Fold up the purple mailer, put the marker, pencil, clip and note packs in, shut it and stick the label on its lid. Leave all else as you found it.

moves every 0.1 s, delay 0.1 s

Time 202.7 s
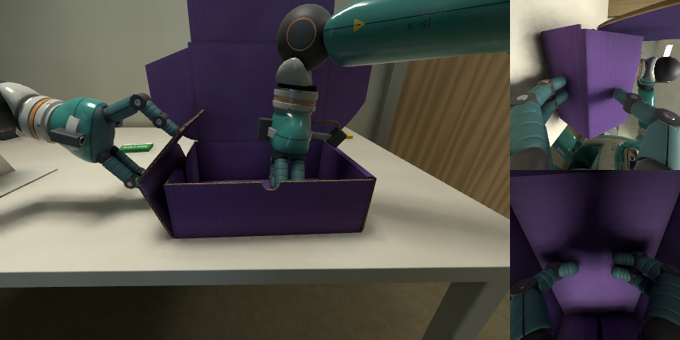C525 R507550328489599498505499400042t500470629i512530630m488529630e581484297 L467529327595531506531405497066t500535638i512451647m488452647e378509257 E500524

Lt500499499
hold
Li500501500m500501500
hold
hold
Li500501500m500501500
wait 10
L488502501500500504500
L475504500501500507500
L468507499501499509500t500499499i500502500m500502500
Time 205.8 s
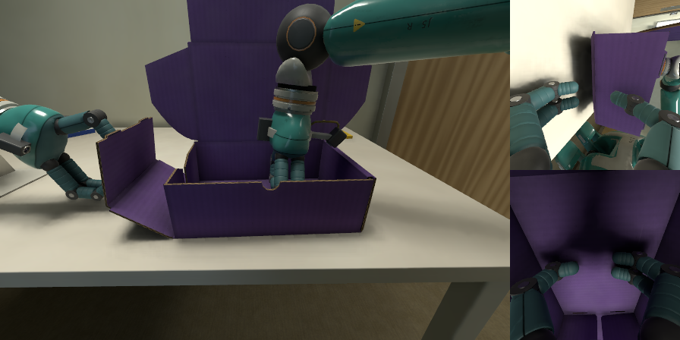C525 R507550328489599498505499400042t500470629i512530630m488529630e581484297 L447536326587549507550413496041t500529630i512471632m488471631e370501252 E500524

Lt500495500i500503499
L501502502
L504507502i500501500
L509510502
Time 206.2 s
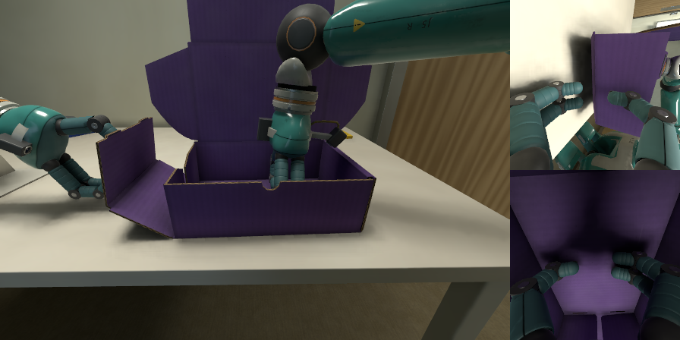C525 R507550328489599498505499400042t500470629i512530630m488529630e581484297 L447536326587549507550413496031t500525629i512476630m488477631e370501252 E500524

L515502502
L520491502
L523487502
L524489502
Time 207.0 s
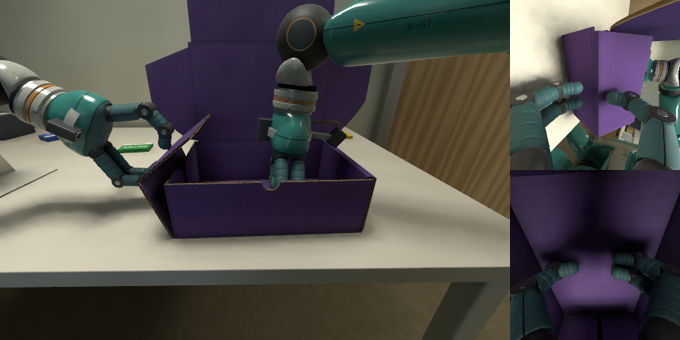C525 R507550328489599498505499400042t500470629i512530630m488529630e581484297 L466532327586550507550414496030t500524629i512477631m488477631e375502259 E500524

L516504502501500506500
L512505502500499506500
L506505501
L501503501500500501500
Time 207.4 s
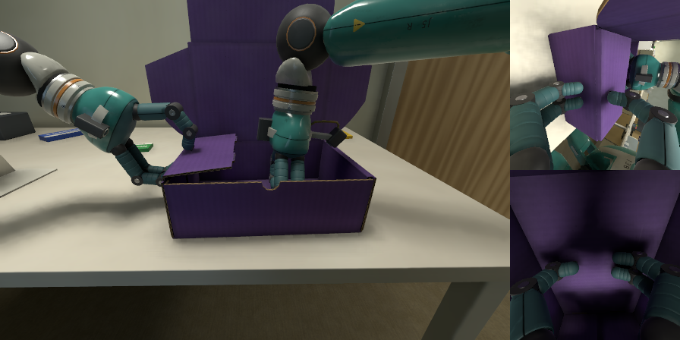C525 R507550328489599498505499400042t500470629i512530630m488529630e581484297 L472532327582556508557418496031t500525629i512477631m488477631e377499264 E500524

hold
hold
L502506501500499507500
L503511500501498514500t500499500
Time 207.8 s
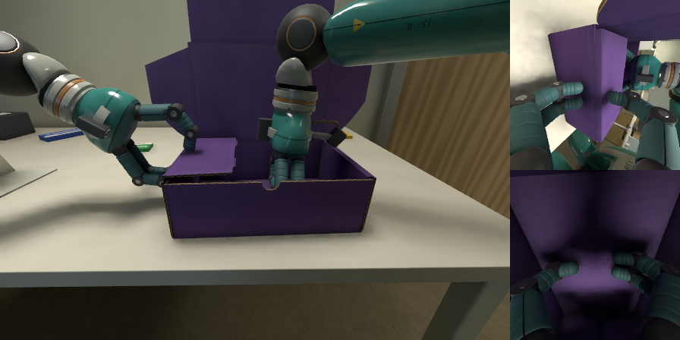C525 R507550328489599498505499400042t500470629i512530630m488529630e581484297 L472533327581558508558419496032t500525630i512477631m488477631e377499265 E500524

L503512501501498516500
L502513501500498516500t500498500
L501513501500499516500t500497500
L502513501500499515500
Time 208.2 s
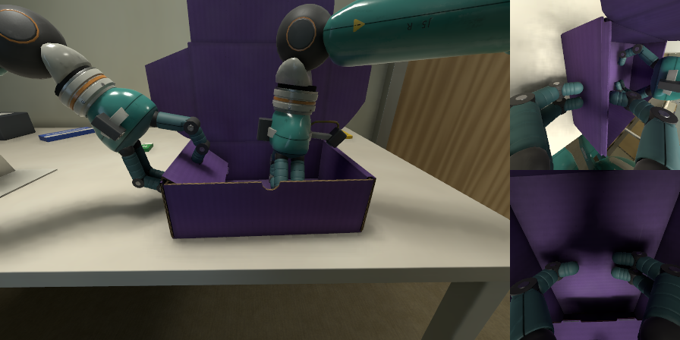C525 R507550328489599498505499400042t500470629i512530630m488529630e581484297 L473537327567573511574432497032t500526630i512477631m488477630e379493270 E500524

L502512502501498513500t500497500
L501511502501498511500t500497500
L500508501500499507500
hold
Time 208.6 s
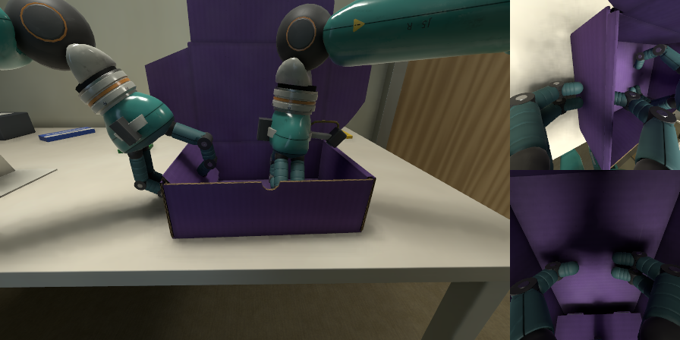C525 R507550328489599498505499400042t500470629i512530630m488529630e581484297 L473542327552585513585448497031t500525630i512477631m488477630e383491276 E500524

hold
hold
Lt500498499
R501504500
R504488500
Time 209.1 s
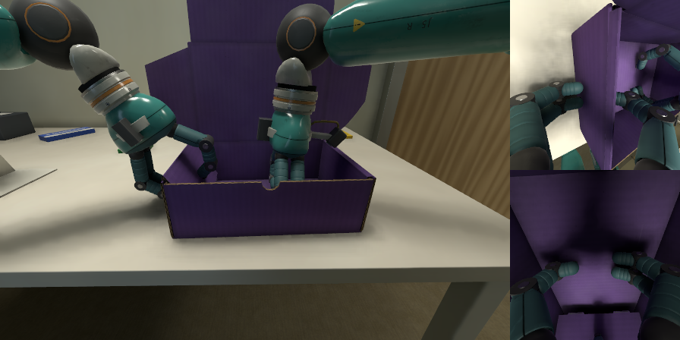C525 R507550328489599498505499400042t500470629i512530630m488529630e581484297 L473542327550586513587450498030t500524630i512477631m488477630e383490277 E500524

R505474500
R503463500i500500499 Lt500499500
R500460497503494501500i500493494 L499501500
R498459494506483501500i500492493
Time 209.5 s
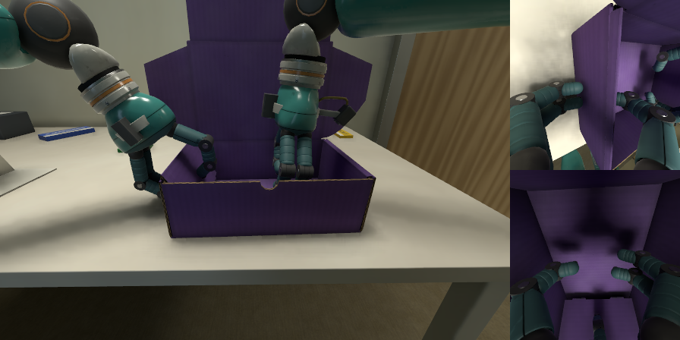C525 R508540327488599499505500400046t500470629i512538638m488529630e584479297 L473542327550586513587450498030t500523629i512476631m488476631e383490276 E500524

R494462488509474502500
R489466483510472502500 Lt500500499
R481472479510472502500i500499499
R473480479509472502500
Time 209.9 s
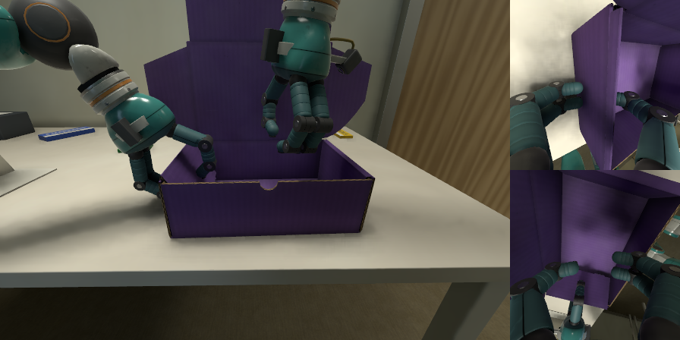C525 R506525324485599506533511406042t500470629i512530631m488529630e587470297 L473542327550586513587450498030t500524629i512477631m488476631e383490276 E500524

R467489480509473501500 Lt500499500
R463496483509473501500e478496507
R461501486510472502500 Lm500501500
R460505490510473502500
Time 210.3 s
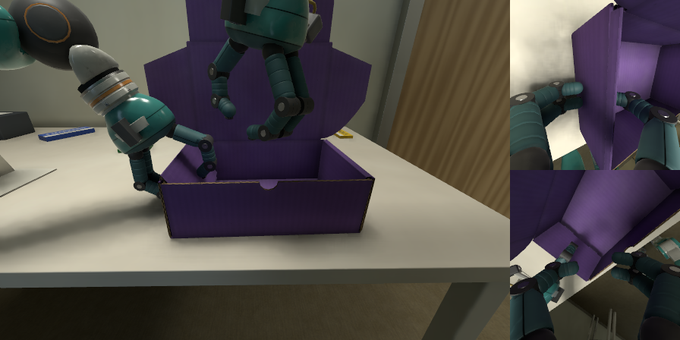C525 R494517315478597513567524430042t500470629i512529630m488529630e579467299 L473542327550586513587450498031t500525629i512477631m488477631e383490276 E500524

R460509493509473502500
R460509497509473502500
R460510499510472503500
R460512500510472503500
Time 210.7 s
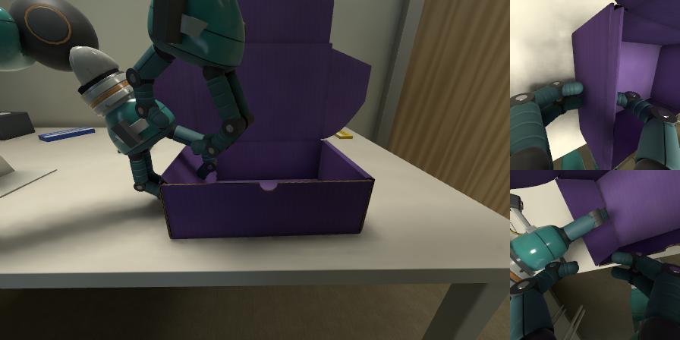C525 R474520311468593516590535473042t500470629i512529630m488529630e567470302 L473543327550586513587450498031t500525629i512477631m488477631e383491276 E500524

R470510500508479502500
R486505500504490501500 Lt500498500
hold
hold
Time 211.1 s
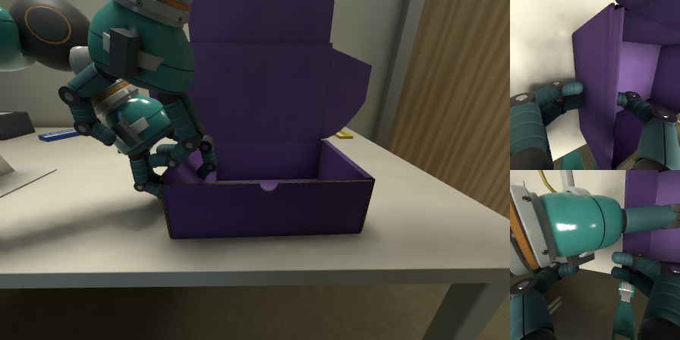C525 R461523311461591515592539505042t500470629i512529630m488529630e559473302 L473543327550586513587450498031t500525629i512477631m488477631e384491276 E500524

hold
R500500500
hold
R500499501
hold
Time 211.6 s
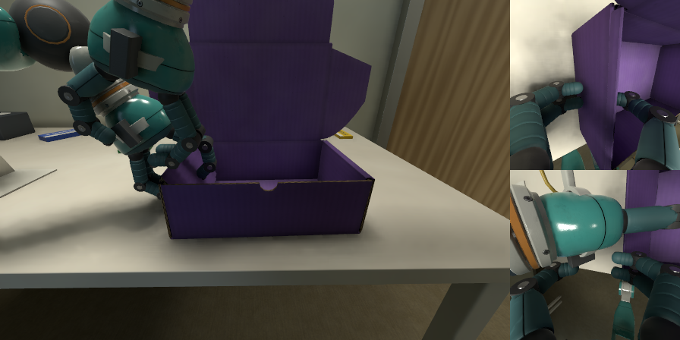C525 R461523310460591515592539505042t500470629i512529630m488529630e559473302 L473543327550586513587450498030t500524629i512477631m488477631e383491276 E500524

R500500500
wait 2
R499505501 Lt500499501
R498510501500501500500
R498513501
